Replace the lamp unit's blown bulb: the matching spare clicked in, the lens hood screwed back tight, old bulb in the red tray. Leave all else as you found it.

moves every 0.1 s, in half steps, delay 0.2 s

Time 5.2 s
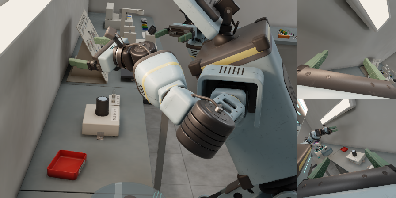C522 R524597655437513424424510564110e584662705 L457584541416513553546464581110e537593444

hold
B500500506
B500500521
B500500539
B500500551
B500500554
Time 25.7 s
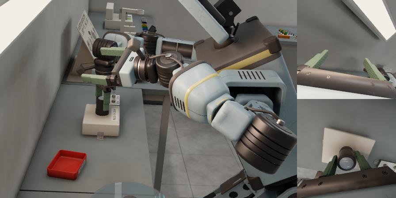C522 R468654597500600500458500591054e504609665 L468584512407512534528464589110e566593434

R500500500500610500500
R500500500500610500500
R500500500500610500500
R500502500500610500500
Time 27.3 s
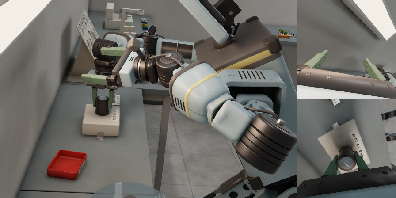C522 R468654597500600500599500484046e504611664 L468584512407512534528464589110e566593434

R500500500500432500500e499490502
R500498500500400500500
R498498499500392500500
R498498499500390500500
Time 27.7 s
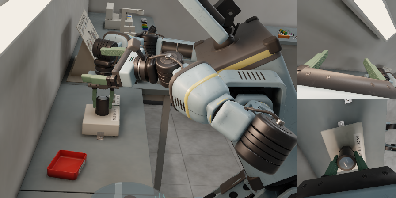C522 R468654597500600500598500518046e504610665 L468584512407513534528464589110e566593434

R498498499500390500500
R498498499500390500500
R498498499500390500500
R498498499500390500500
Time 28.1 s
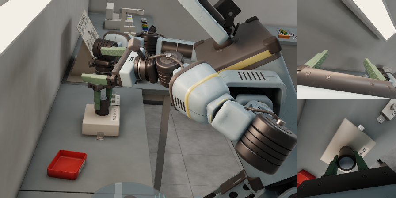C522 R468654597500600500553500585046e504609665 L468584512407512534528464589110e566593434

R498498499500390500500
R498498499500390500500
R498498499500390500500
R498496499500390500500
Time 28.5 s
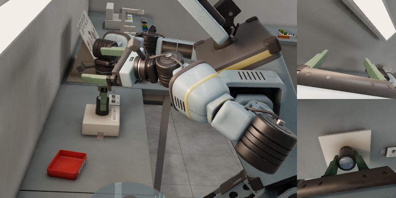C522 R468654597500600500473500596046e504609665 L468584512407512534528464589110e566593434

R498496499500390500500e500490500
R499496498500390500500
R499496498500390500500
R499496498500390500500
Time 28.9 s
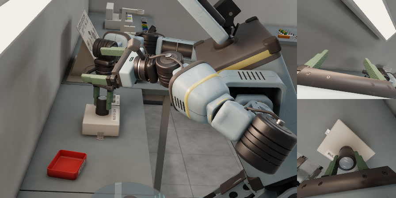C522 R468654597500600500406500535046e504608665 L468584512407512534528464589110e566593434

R499496498500390500500
R499496498500390500500
R499496498500388500500
R499496498500388500500
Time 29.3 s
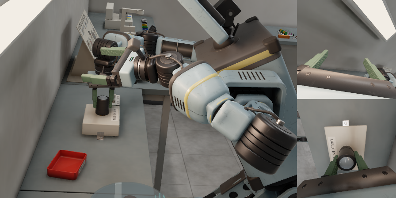C522 R468654597500600500407500464046e504608665 L468584512407513534528464589110e566593434

R501496498500390500500
R501496498500390500500
R501494498500390500500
R501494498500390500500e501490502
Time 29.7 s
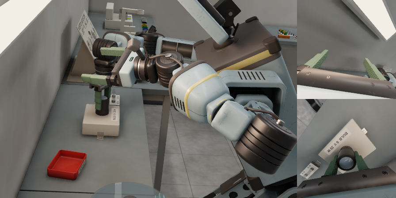C522 R468654597500600500464500407046e504609665 L468584512407513534528464589110e566593434

R501494498500390500500
R500494500500390500500
R500494500500390500500
R500494500500416500500
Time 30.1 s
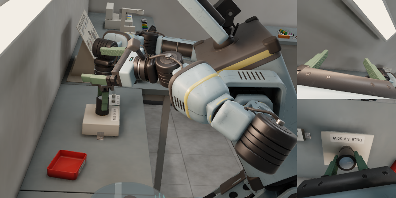C522 R468654597500600500545500411046e504608665 L468584512407513534528464589110e566593434

R500494500500460500500
hold
hold
R500500500
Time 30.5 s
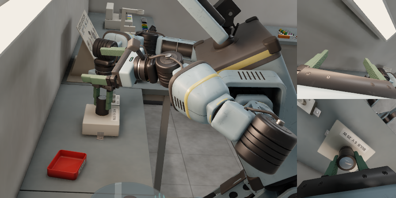C522 R468654597500600500582500443046e504608665 L468584512407513534528464589110e566593434

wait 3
R500500500500500500510
R500500500500500500508
hold
hold
R500500500500502500500
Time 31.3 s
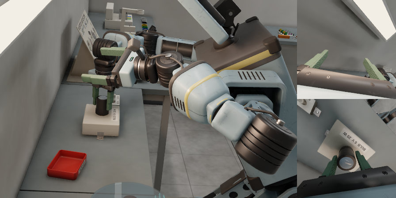C522 R468653597500600500582500443054e504608665 L468584512407513534528464589110e566593434

R500498500500536500500
R500496500500582500500
R500496500500606500500
R500498500500608500500
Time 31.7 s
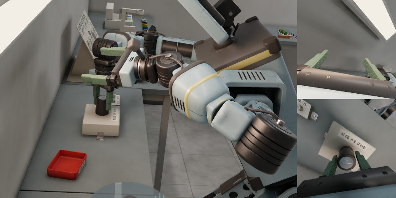C522 R468653597500600500569500428054e504608665 L468584512407513534528464589110e566593434

R500502500500608500500
R500502500500610500500
R500500500500610500500
R500500500500610500500
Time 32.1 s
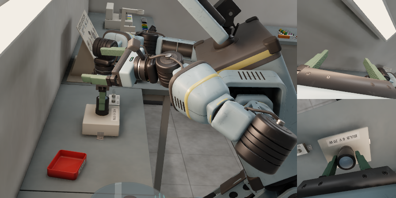C522 R468653597500600500494500400054e504608665 L468584512407513534528464589110e566593434

R500500500500610500500
R500500500500610500500
R500500500500610500500e500494500
R500502500500610500500
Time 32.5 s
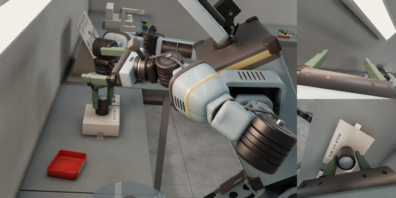C522 R468653597500600500416500446054e504609664 L468584512407513534528464589110e566593434

R500500500499610502500
R500500500499610502500
R500500500500610500500
R500502500500610500500
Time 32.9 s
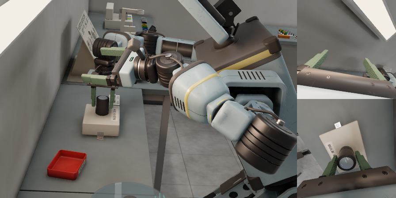C522 R468653597500600500401500516054e504608665 L468584512407513534528464589110e566593434

R500500500500610500500
R500500500500610500500
R500500500500610500500
R500500500500610500500
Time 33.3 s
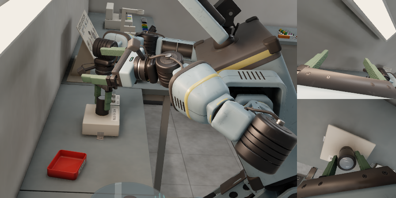C522 R468653597500600500445500584054e504609664 L468584512407513534528464589110e566593434

R500500500500610500500
R500502500500610500500e500496500
R500502500500610500500
R500500500500610500500
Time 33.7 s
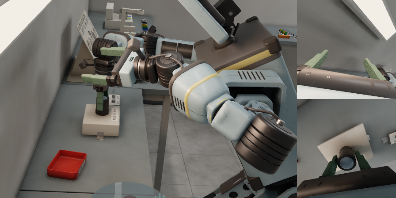C522 R468653597500600500525500597054e504610664 L468584512407513534528464589110e566593434

R500500500500610500500
R500500500500610500500
R500500500500610500500
R500500500500606500500
